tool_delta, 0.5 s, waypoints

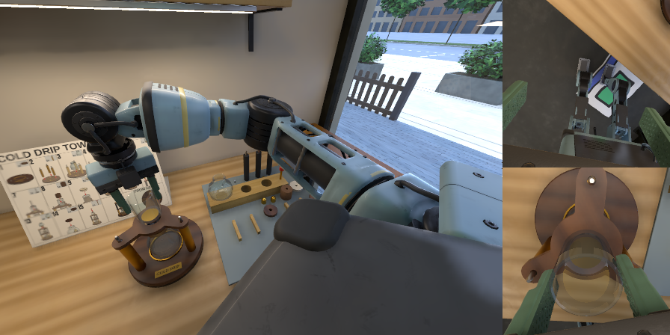R -261 327 291, 0 100 0, 76 0 65, 57. L -278 153 -61, 0 100 0, 64 0 77, 110. Base. Head -50 38. Camera 557, 0 62 79, 100 0 0

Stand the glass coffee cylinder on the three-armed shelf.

R500500512500500500491 L500500500 E500499
